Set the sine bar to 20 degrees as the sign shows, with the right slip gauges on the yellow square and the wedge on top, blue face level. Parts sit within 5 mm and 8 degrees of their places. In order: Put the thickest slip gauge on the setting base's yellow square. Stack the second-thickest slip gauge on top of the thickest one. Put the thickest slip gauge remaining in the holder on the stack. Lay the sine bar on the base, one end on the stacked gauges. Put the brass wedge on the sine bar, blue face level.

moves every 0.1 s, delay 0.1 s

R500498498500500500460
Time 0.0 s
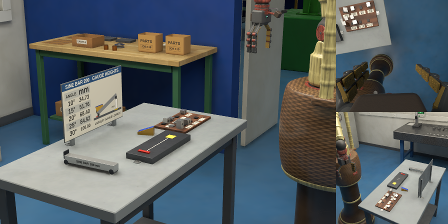C517 R602611836500600500562500579132e631475760

R496501496500500500460
R488506494500499500460
R477514491
R467520488500498500500
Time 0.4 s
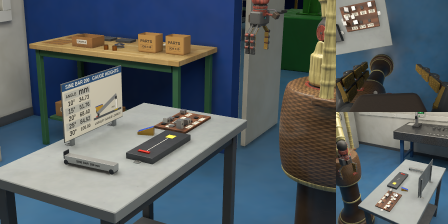C517 R599613835500600499561500579132e630476761

R460524485
R456526483501498501460
R454528483501498501460
R454528483500498501460
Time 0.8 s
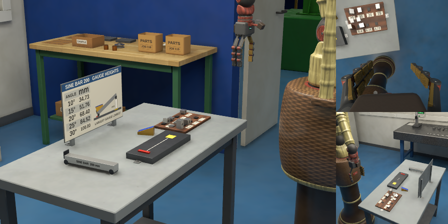C517 R582624829501600500559500581106e621480764

R455528483500498501460
R455528483500498502460
R455528483500498502461
R454527484500498501500
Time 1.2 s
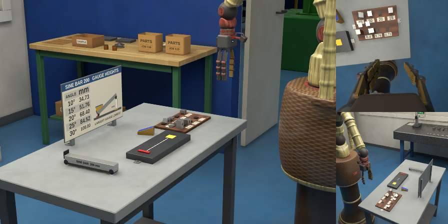C517 R563637822501600500557500582069e608488768

R454528483500498501500
R455529483500498501500
R455529484
R455528485500498502500
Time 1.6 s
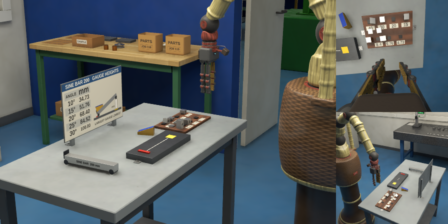C517 R543650815502600499555500584044e593498769

R456528485500498502500
R457529484501498501500
R459529485501498501500
R462527487500498501500
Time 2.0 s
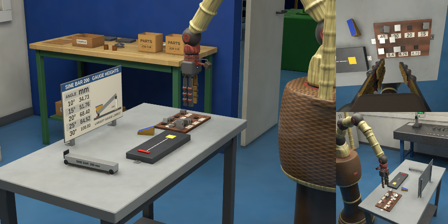C517 R524663809501600500553499585044e579510769

R471522491500498502500
R482517495
R493510498500499501500
hold
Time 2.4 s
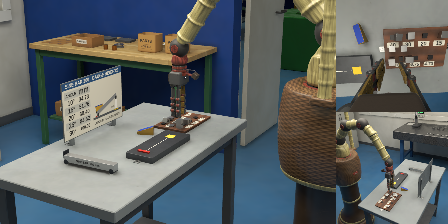C517 R513672805501600500551499586044e570521768

R501499500
hold
hold
hold
R502498500
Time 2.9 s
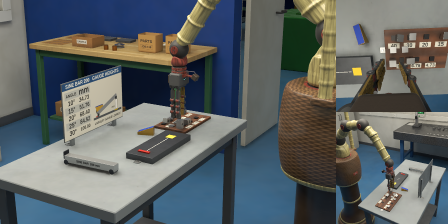C517 R513673805501600500550500586044e569522768

R503497500
hold
R502497500
hold
hold
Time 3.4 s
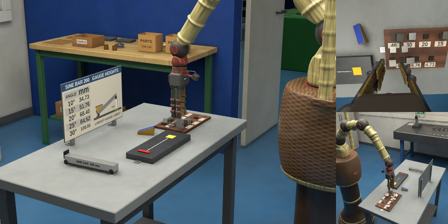C517 R513672805501600500550500586044e569522768

R502504501500500501500
R503510502
R503516502
R502517501500500501475
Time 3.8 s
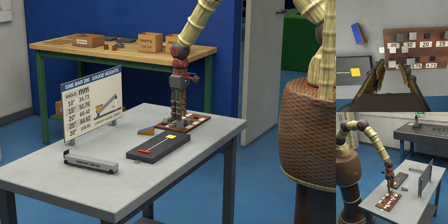C517 R514676806500600500550500586044e569523769

R502515500
R501511500
hold
R502500500
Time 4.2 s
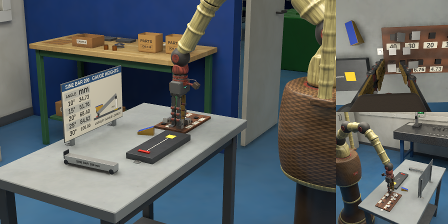C517 R513682806499600500550500586042e567528770

hold
R502499500500500500483
hold
hold
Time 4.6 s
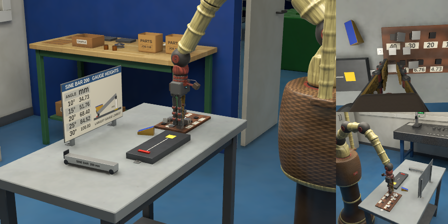C517 R514682806499600500550500586023e567528770

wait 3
R501492497
R499485493
R496481482
R493481471
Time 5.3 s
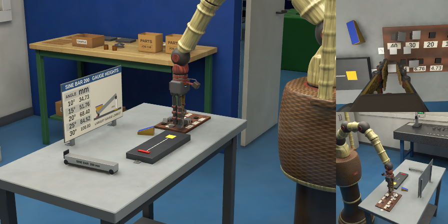C517 R513680804499600500550500586023e568526769

R491486461
R488489458
R489494456499501499500
R489495458
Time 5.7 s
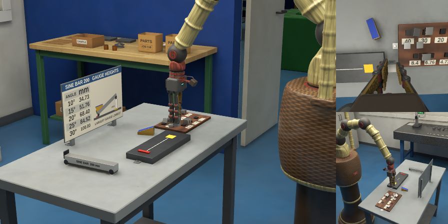C517 R509674790499600501550500586023e566521759

R491497461
R492499466
R494503476
R497505486
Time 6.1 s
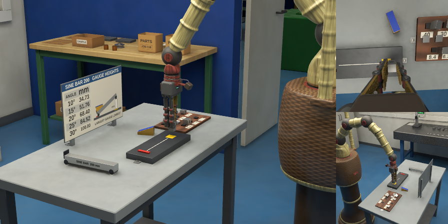C517 R504674773500600500551500586023e563520750

R499503495
R501500499500500501500
hold
hold
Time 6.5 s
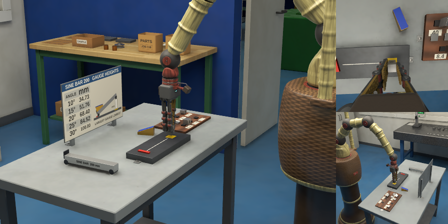C517 R503676769500600500551500586023e561521748

hold
hold
R501501501
R501505501
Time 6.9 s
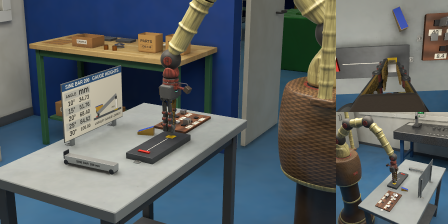C517 R503676769500600500551500586023e561521748

R502505501
R502503500
hold
hold
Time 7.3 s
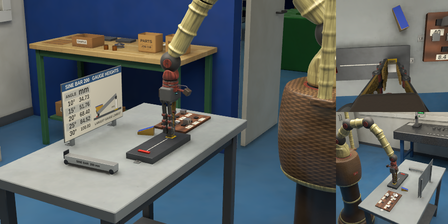C517 R503679770500600500551500586023e560523749

hold
hold
R502499500500500500514
hold
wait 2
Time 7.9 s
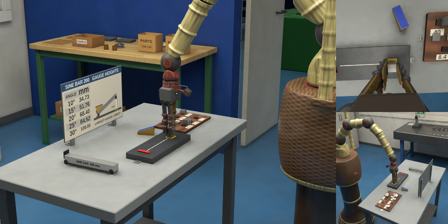C517 R503679769499600500551500586023e560523748

hold
hold
hold
hold
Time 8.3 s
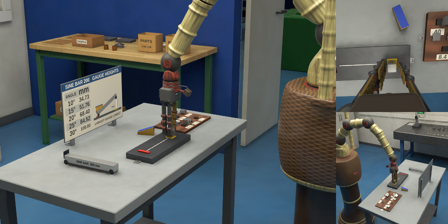C517 R503679769500600500551500586037e560523748

R501493500
R501485500
R501473502
R502463506
R501463518500500500493
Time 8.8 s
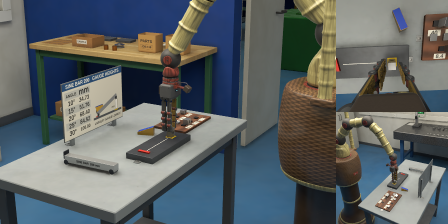C517 R503674769500600500551500586037e562519748

R501475535
R501491549498500501500
R499503554495502503500
R500509554493503505500
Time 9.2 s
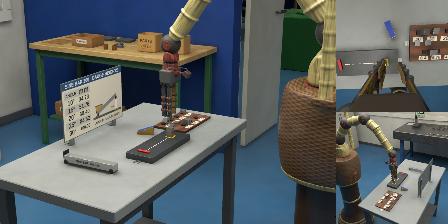C517 R503663782499600499551501586035e567515754

R500510552491504507500
R501509551490505508500
R501509552490505508500
R500510550491505507500
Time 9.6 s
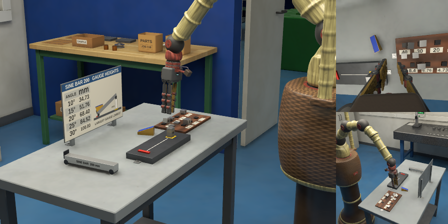C517 R502668805490599486555517582030e570524772

R500512544492504506500
R500512533494503505500
R501513519
R501509508
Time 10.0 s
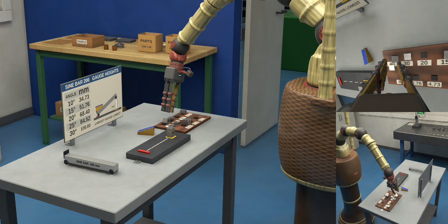C517 R502674823482595474558532575030e573538786

hold
hold
hold
hold
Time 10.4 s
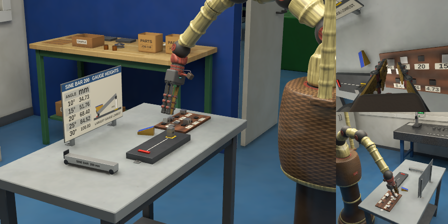C517 R502676825480595475558532575030e573540788

R498506498
R496513495499500500500
R496517493
R497513495
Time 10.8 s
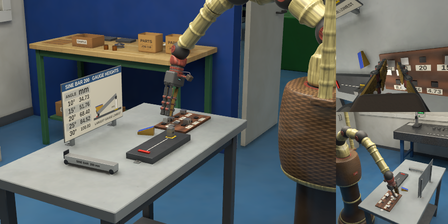C517 R501679824481595474558532575031e572543788

R499507497
hold
hold
R502498500500500500484
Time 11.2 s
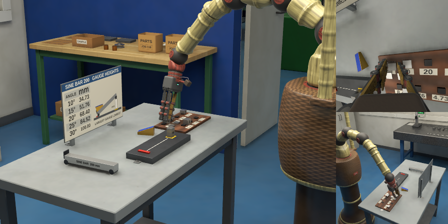C517 R499684823481595474558532575030e570547788

hold
hold
hold
hold
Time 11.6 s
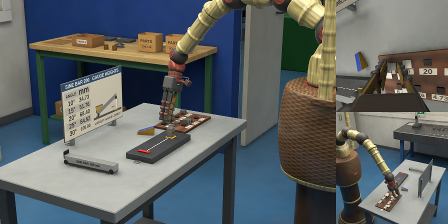C517 R499684823481595474558532575028e570547788

hold
hold
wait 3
R502497499
hold
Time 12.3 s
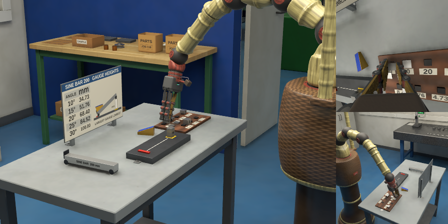C517 R499684823481595474558532575023e570547788

R501497499
hold
hold
R502490498
R502481494
